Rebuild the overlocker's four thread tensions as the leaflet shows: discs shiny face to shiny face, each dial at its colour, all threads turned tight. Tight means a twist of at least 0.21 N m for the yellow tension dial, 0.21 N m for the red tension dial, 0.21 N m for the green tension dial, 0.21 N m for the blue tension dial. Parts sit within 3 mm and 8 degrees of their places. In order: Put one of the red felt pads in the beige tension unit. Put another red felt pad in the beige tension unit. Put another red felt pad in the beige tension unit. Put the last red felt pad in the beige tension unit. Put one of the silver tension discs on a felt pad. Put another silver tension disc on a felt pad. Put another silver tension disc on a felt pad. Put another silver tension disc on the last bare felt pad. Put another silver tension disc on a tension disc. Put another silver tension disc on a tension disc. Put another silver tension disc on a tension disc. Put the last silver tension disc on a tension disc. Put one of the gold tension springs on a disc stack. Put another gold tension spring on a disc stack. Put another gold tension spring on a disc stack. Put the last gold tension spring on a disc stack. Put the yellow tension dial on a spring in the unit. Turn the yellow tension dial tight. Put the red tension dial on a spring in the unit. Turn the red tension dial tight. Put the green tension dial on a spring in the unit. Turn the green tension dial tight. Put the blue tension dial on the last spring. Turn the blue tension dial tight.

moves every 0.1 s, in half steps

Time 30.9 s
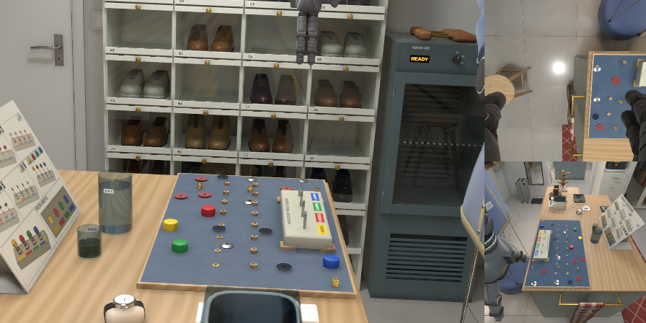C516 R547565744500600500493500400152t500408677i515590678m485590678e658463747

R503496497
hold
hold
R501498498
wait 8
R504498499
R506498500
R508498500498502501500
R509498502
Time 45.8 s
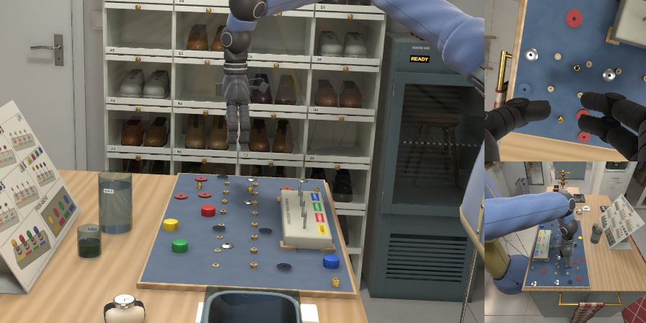C516 R500617689503600496516496401033t500471659i515527660m485527660e585507754

R472514517503500503500e485506492
R472514517503500503500
R472514517503500503500
R474516516503500503500
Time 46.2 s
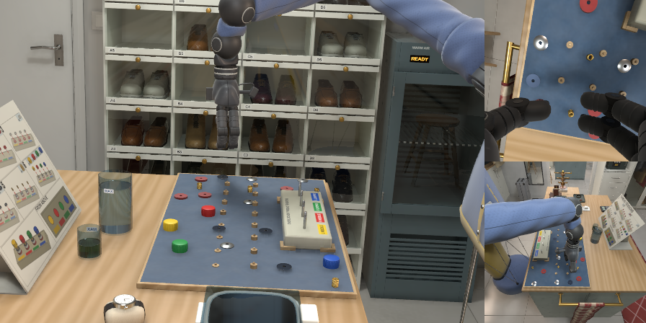C516 R493621693501600498516497401033t500471659i515527660m485527660e582508752

R474516516
R474516516502500501500
R474516516505500503500
R473518514
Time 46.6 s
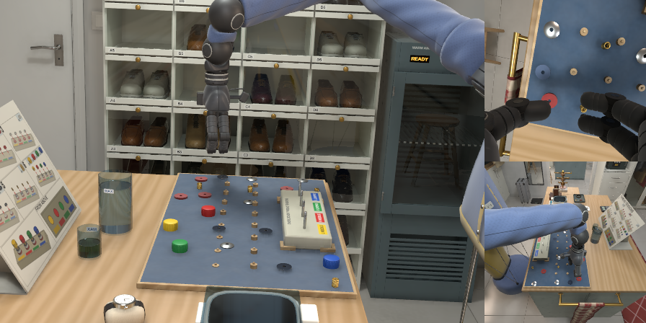C516 R487625697500600500516500401033t500471659i515527660m485527660e578510750

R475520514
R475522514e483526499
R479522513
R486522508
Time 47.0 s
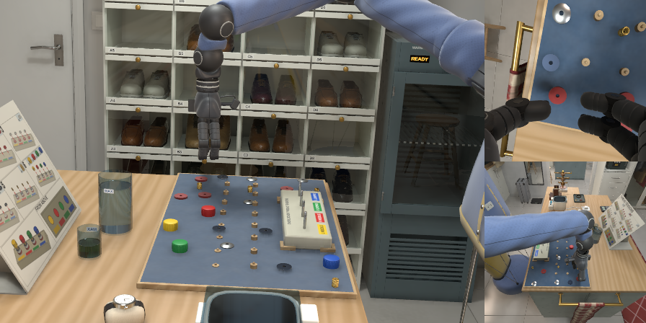C516 R481631701500600500516500401033t500471659i515527660m485527660e574513749

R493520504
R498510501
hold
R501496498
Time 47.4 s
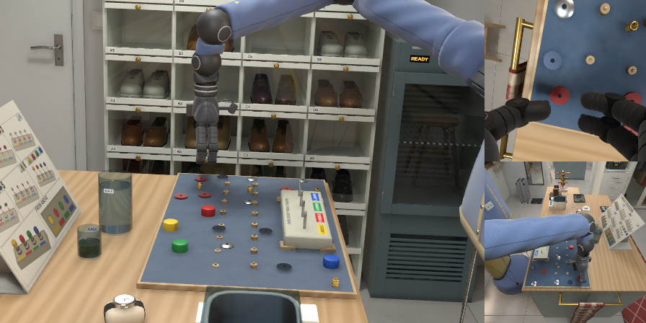C516 R481633701500600500516500401033t500471659i515527660m485527660e573515749

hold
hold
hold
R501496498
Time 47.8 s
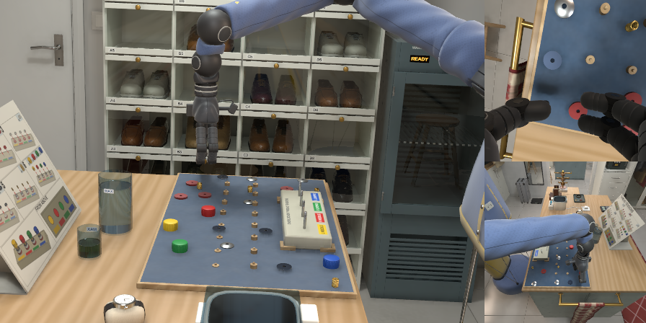C516 R481634701500600500516500401033t500471659i515527660m485527660e573515749

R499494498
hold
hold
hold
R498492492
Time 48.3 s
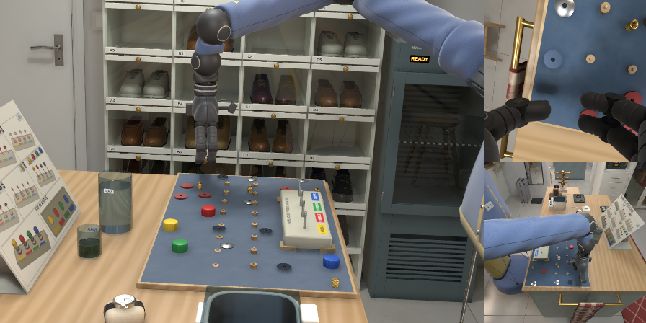C516 R480633701500600500516500401033t500471659i515527660m485527660e573515749

R493486483500502500500
R482488468500506500500
R472496456500508500500
R469504453500508500500
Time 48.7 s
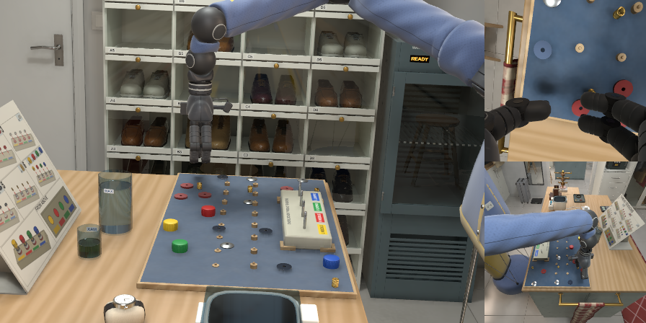C516 R476632696500600500512500401033t500471659i515527660m485527660e568514745

R471506459500508500500
R481504470e471502473
R490500480
R497498490501500502500
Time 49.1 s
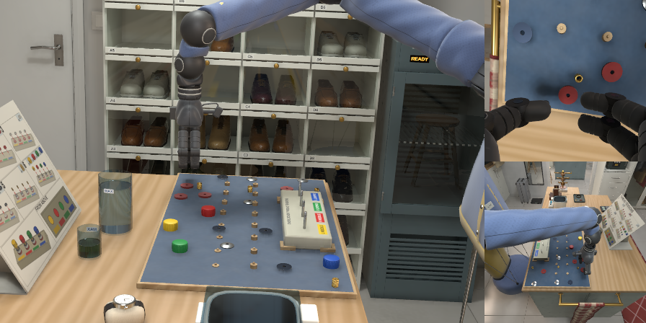C516 R471633689500600500509500400033t500471659i515527660m485527660e563514739

hold
hold
R501508498
R501520498
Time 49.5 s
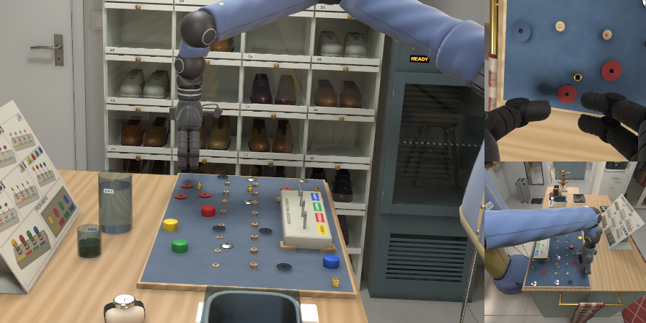C516 R471634689500600500509500400033t500471659i515527660m485527660e562515739

R501534498
R501542498
R503540497
R503532497
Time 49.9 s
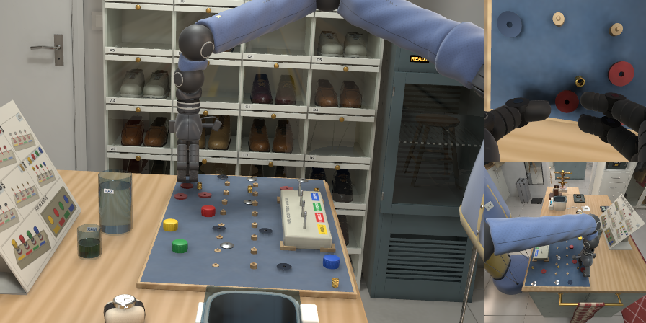C516 R471643689500600500509500400033t500471659i515527660m485527660e560520739

R501518498
R501510498
hold
hold
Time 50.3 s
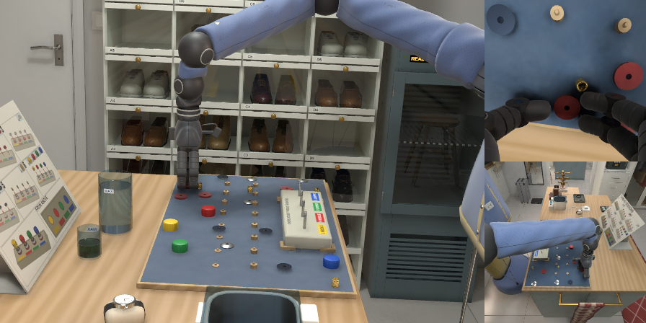C516 R471647689500600500509500400033t500471659i515527660m485527660e559522739

hold
R504498499
Rt500504500i500496500m500496500
Rt500505500i500495500m500495500
hold
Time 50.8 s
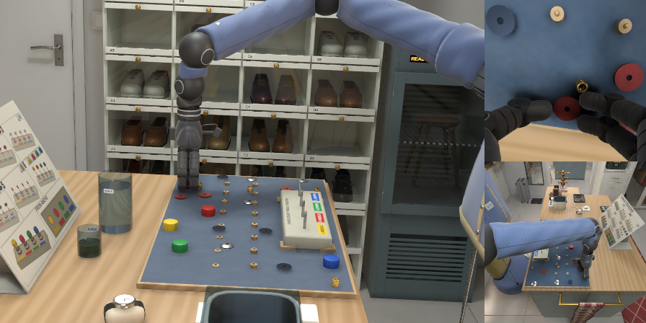C516 R471647689500600500509500400028t500474659i515524660m485524660e560522740

Rt500501499i500499500m500499500
Rt500501500i500499500m500499500
Rt500499500i500499500m500499500
Rt500501499i500497499m500497499
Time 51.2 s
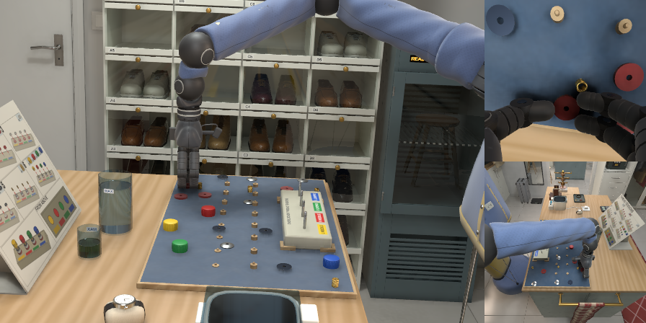C516 R471647689500600500509500400024t500476659i515522660m485522660e560522740

Rt500500499i500499500m500499500
Rt500503499i500498499m500498499
Rt500504499i500497499m500497499
Rt500505499
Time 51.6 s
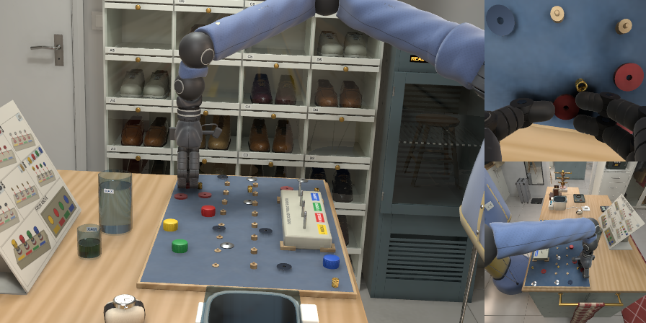C516 R471647689500600500509500400022t500476658i515521660m485521660e560522740

Rt500505498i500496499m500496499
hold
R501498498
Rm500496498
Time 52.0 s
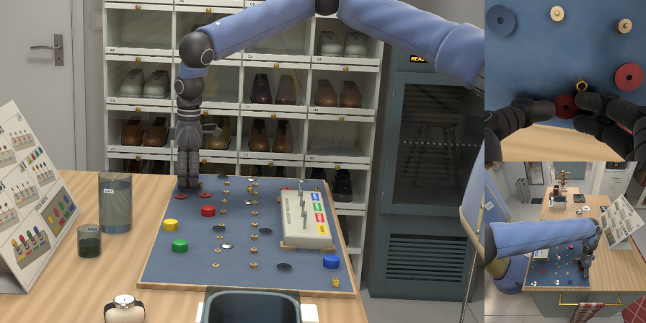C516 R471647689500600500509500400021t500477659i515521660m485521660e560522740

R501496498
R501488498
R503476497e501488496
R508458491500498500500
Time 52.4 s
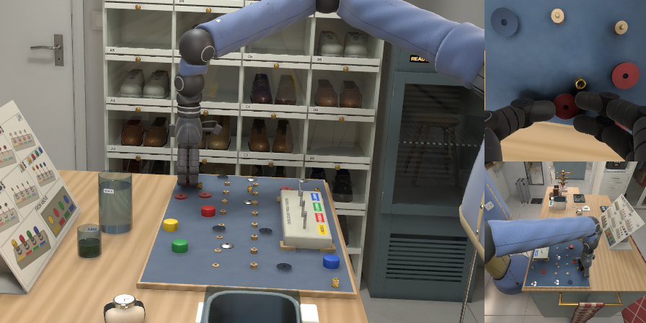C516 R471644689500600500509500400021t500477659i515521660m485521660e560520739

R515446481500494500500
R530438462500492500500
R546440444500490500500
R554446431502488499500e508466491
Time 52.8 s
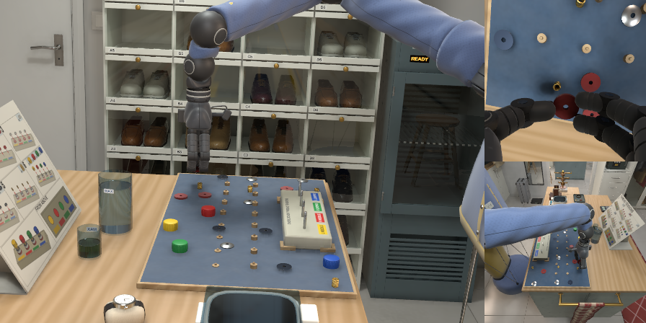C516 R478632679499600500515500401021t500477659i515521660m485521660e563514740

R559456424501486498500
R561464419499484498500
R563470418499484498500
R565474418499484498500e495480485
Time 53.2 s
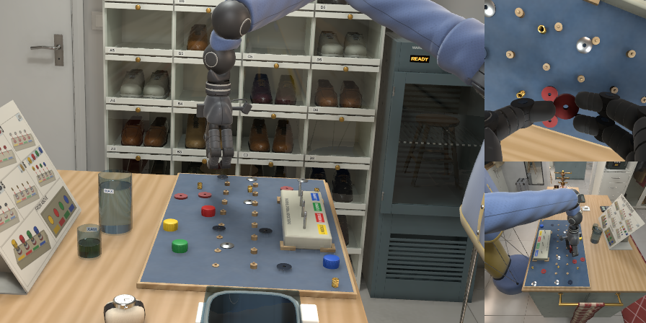C516 R491624662499600501527501404021t500477659i515521660m485521660e564508737

R567480417499484498500e492480480
R566484415499484498500e487486479
R566486415499482498500e484486476
R566486415499482498500e483484472
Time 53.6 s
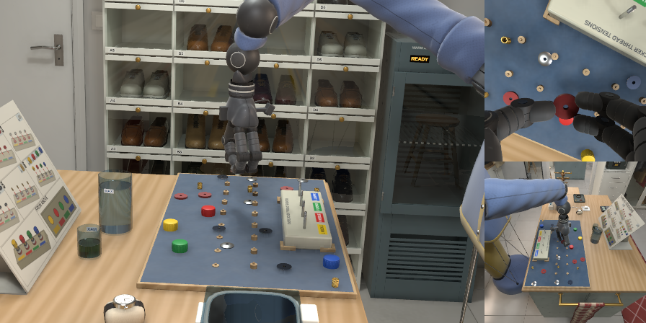C516 R505621645499600501539501408021t500477659i515521660m485521660e562503732

R566490415499484498500e480488468
R566492415499484498500e477490465
R566494415499484498500e474490462
R566496415498486499500e472490456
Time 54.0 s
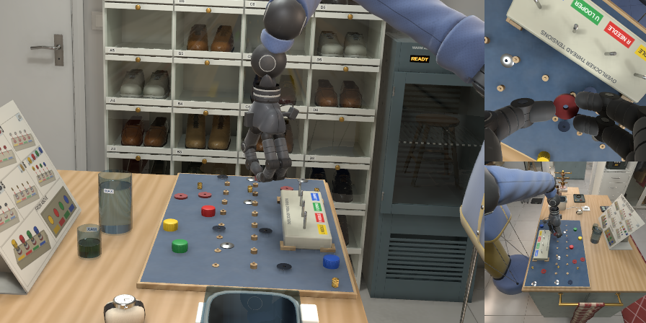C516 R519620627499600501549501413021t500477659i515521660m485521660e556499722

R566500415499486498500
R566502415499488498500
R565506418499490498500
R558508424498492499500e469498447
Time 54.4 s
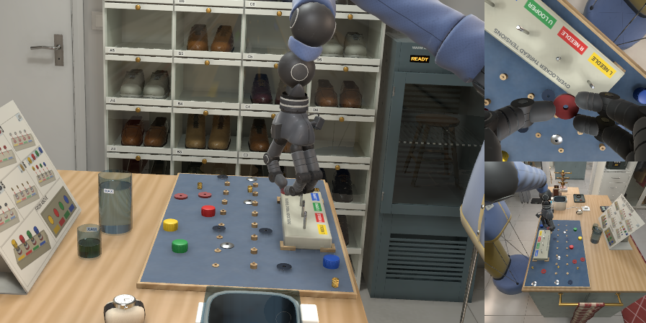C516 R533621609499600501557501418021t500477659i515521660m485521660e549496709

R551512434
R537512455
R522514475
hold
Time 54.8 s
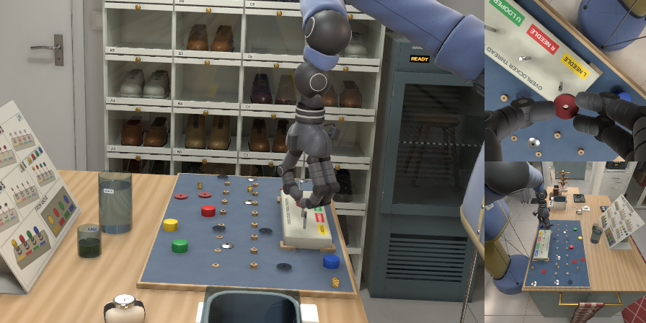C516 R539624600500600500557501418021t500477659i515521660m485521660e543496700

R503500495
hold
hold
R504502507
R509506516
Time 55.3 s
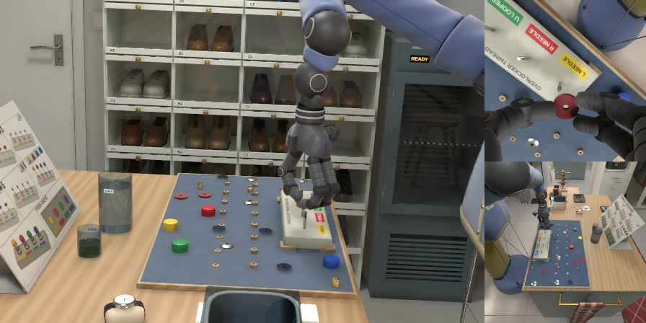C516 R539625601500600500557500418021t500477659i515521660m485521660e543497700

R510510518
R506512513
R504512507
R505512503
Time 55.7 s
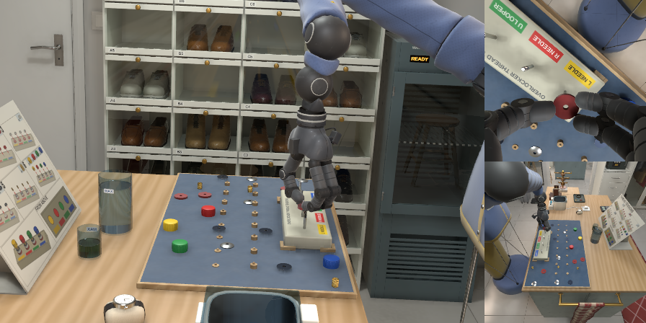C516 R541627604500600500557500418021t500477659i515521660m485521660e544499703

R504508499
R501506498
R501504498
R501504498
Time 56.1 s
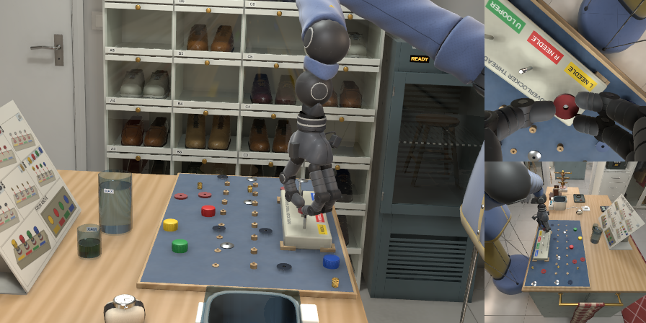C516 R541630605500600500557500418021t500477659i515521660m485521660e543501703

R501502498
R501502498
hold
hold
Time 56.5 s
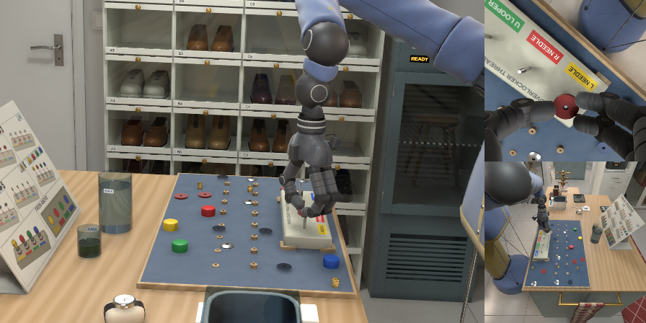C516 R541630605500600500557500418021t500477659i515521660m485521660e542502703

hold
R504504499
R502510499
R501516498e496510499
R501520498
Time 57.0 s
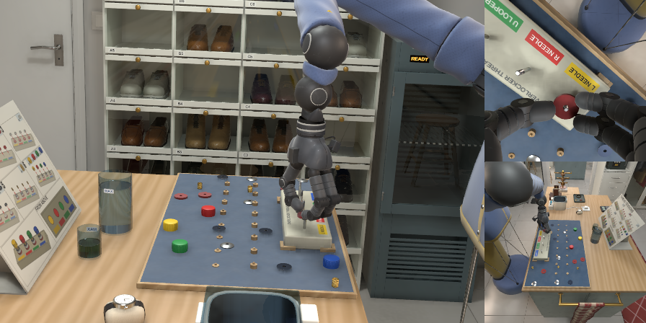C516 R541633605500600500557500418021t500477659i515521660m485521660e542503703

R503522497
R501522498
R501518498
R501512498t500504498i500497499m500497499
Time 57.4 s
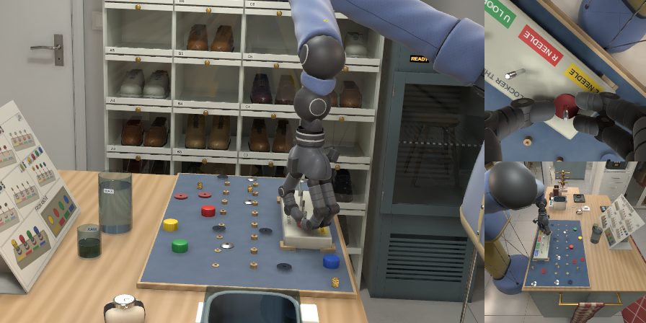C516 R541638605500600500557500418021t500477659i515521660m485521660e540506702

R501506498t500501500i500499500m500499500
R501502498t500499500i500501500m500501500
R501500498t500497500i500502500m500502500
Rt500496500i500504500m500504500
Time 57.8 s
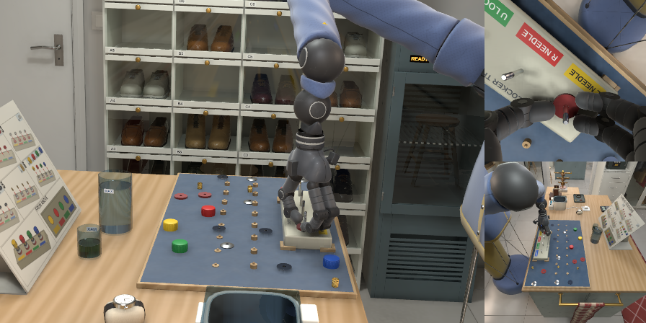C516 R541639604500600500557500418023t500476659i515521660m485521660e539507702

Rt500495500i500505500m500506500
R504498499
Ri500503500
hold
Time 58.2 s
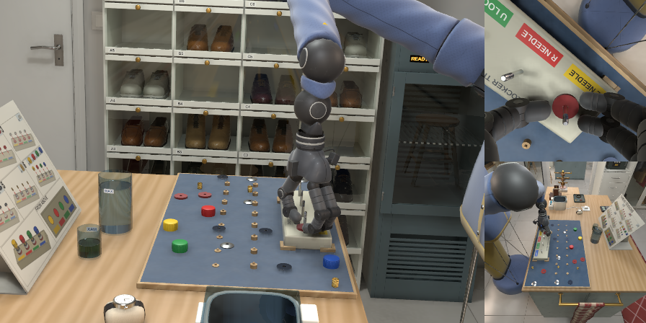C516 R541639605500600500557500418033t500471659i515527660m485527660e539507702

hold
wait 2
R501484498
R500464500
R490444509e530464522
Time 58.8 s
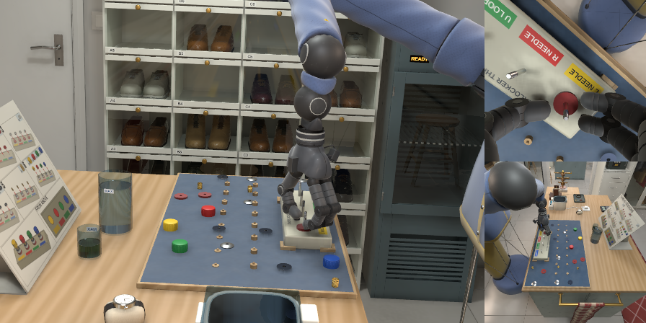C516 R541636605500600500557500418033t500471659i515527660m485527660e540505703

R475436522
R451450540
R430472559
R420488566e531506555
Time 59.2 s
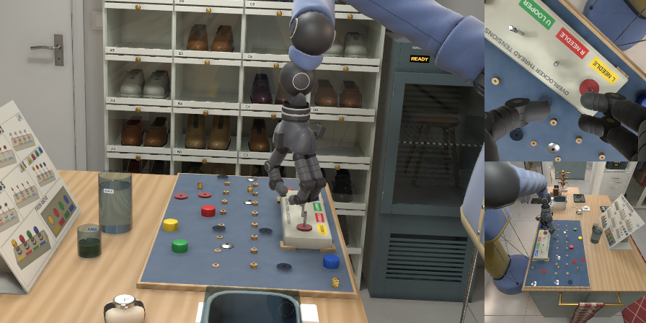C516 R531626614500600500557500418033t500471659i515527660m485527660e549500713

R418494567e527508546
R420498566e521514542
R420502566e517516537
R420504566e513516529
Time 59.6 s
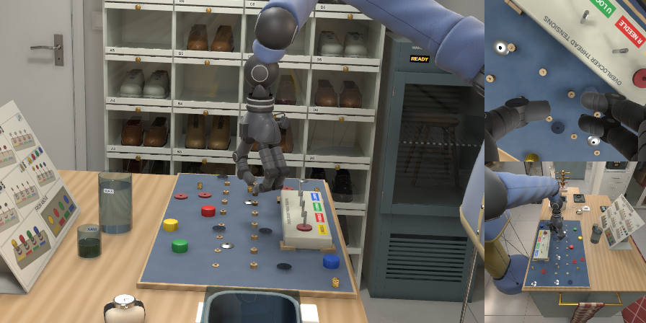C516 R513626629501600500557499418033t500471659i515527660m485527660e554502722

R420506566e510518526
R420510568e506518521
R420512566e503520516
R420516566e499520511
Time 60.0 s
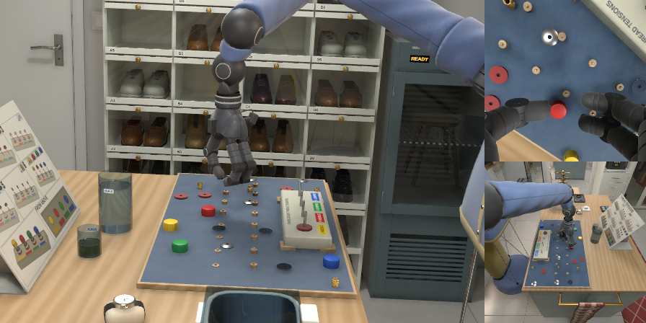C516 R495628644501600500557499418033t500471659i515527660m485527660e555506726

R422518565e494522508
R422522565e489526503
R423526563e487524500
R431532556e484526494
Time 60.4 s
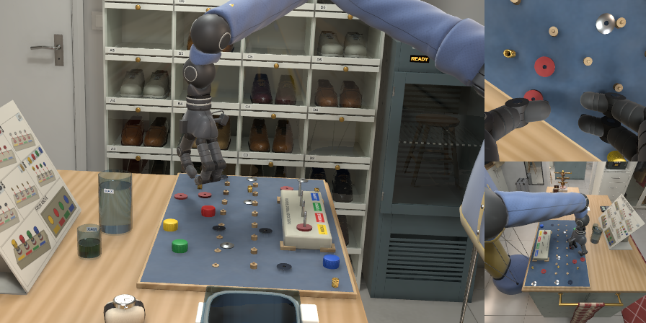C516 R477634659501600500557499418033t500471659i515527660m485527660e554510727

R442532545
R462532528
R483524512
R496512501
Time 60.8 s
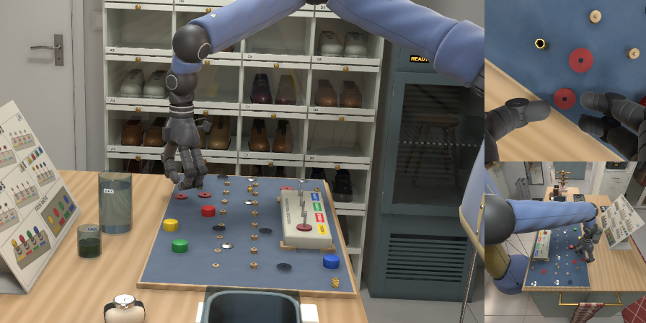C516 R468641667501600500557500418033t500471659i515527660m485527660e551515726

hold
hold
hold
hold
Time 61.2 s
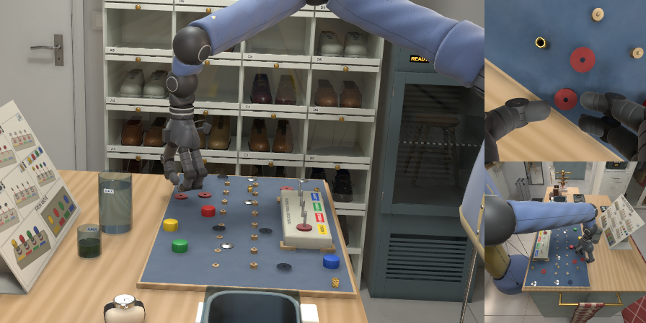C516 R468641667500600501557501418033t500471659i515527660m485527660e551515726

R502508499
R502518501
R502524501
R502522499
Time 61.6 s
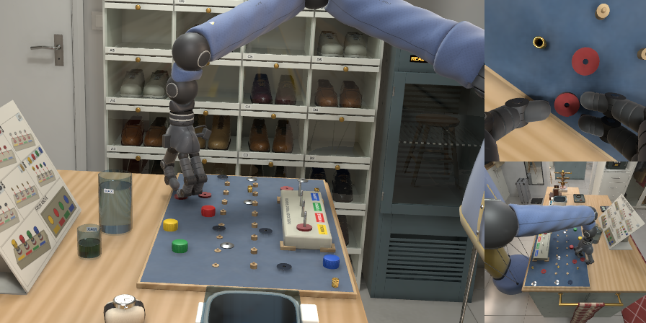C516 R468645667500600501557500418033t500471659i515527660m485527660e550517727

R502516499
R501510498
hold
hold
Rt500506500i500496500m500496500
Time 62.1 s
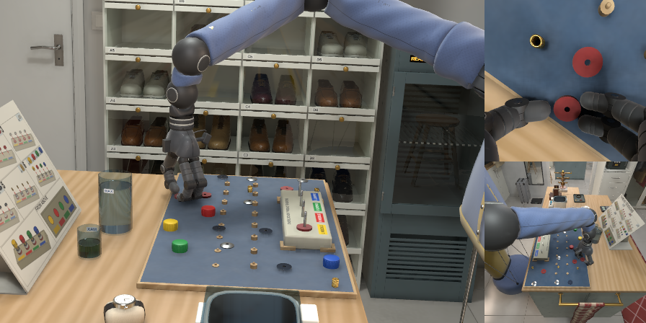C516 R468648668500600501557501418033t500471659i515527660m485527660e550519727

Ri500495500
Rm500495500
Rt500500499i500500499m500499500
Rt500502499i500499500m500499500
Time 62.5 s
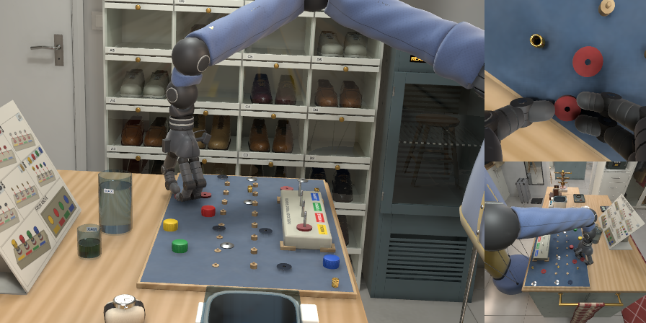C516 R468648667500600501557501418024t500476658i515523660m485523660e550519727

hold
Ri500499500
Rt500502499i500498499m500498499
hold
hold
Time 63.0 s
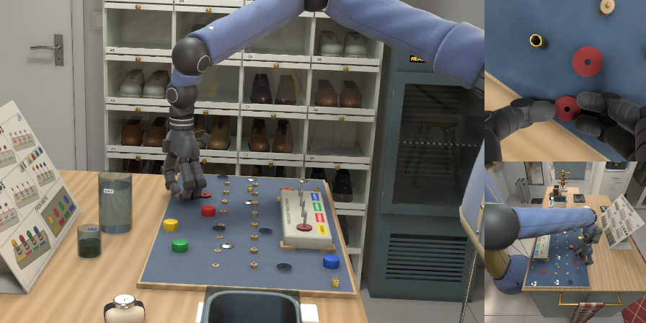C516 R468648667500600500557500418023t500477658i515522659m485523659e550519727

R504488499
R505476496e504488499
R514460490t500502500e508478500
R528448481t500503499m500497499e514476504
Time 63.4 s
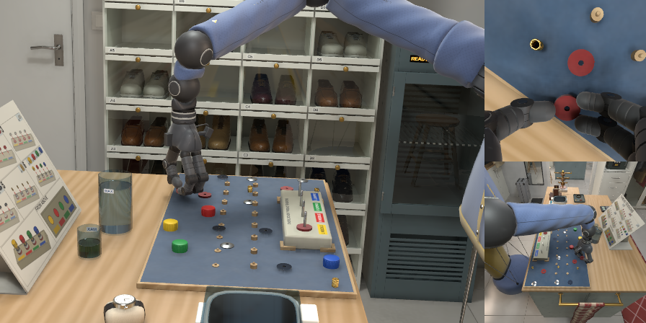C516 R470642666500600500557501418023t500477658i515522659m485523659e551516727

R548444467t500504499i500497499e519472509
R569446452
R581454444m500496499
R587464440t500504498
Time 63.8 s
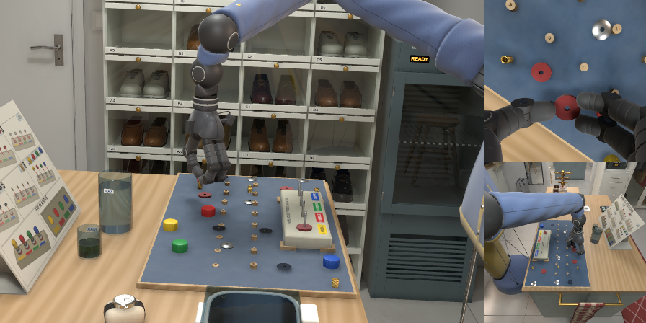C516 R485632656499600501557501418023t500477658i515522659m485523660e556509729

R588470440i500496499e514480504
R590474439
R592478437
R592482437e501492496
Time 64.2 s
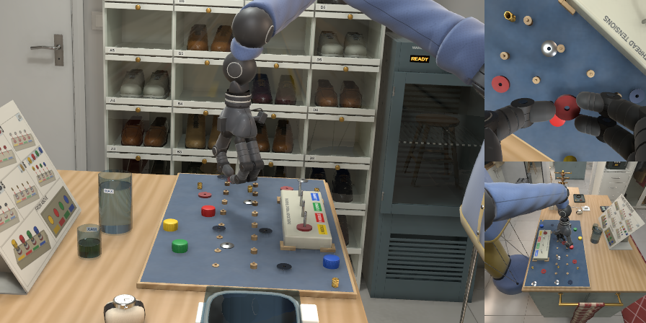C516 R504627643499600501557501418023t500477658i515522660m485522660e559505730

R592486437e499486490
R592486437e496486487
R592488437e491490484
R590492437e487490479
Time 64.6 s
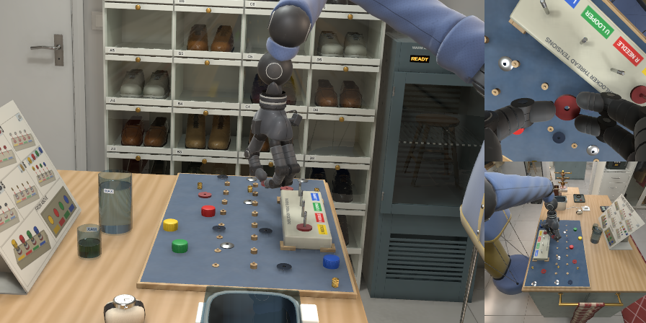C516 R523624630499600501557501418023t500477658i515522660m485522660e558501726

R585496443e486492475
R575498450
R554502463
R532506476
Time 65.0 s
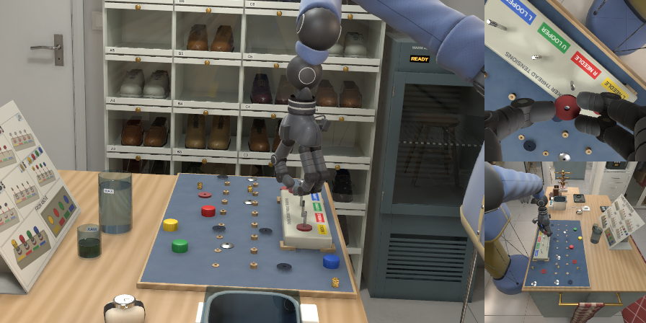C516 R537625621499600501557501418023t500477658i515522660m485522660e554499720

R515504487
R507500494
hold
hold
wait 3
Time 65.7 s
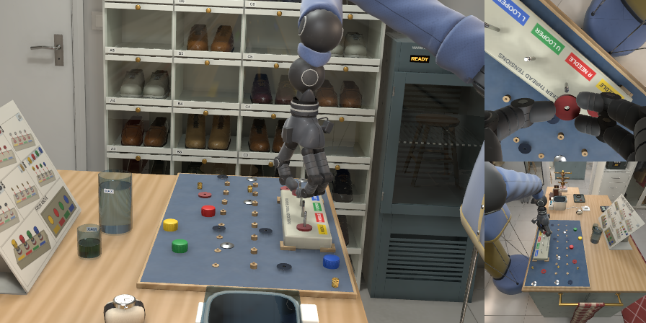C516 R538625620500600500557500418023t500477658i515522660m485522660e553499719

R501498496
hold
hold
hold
R507500504
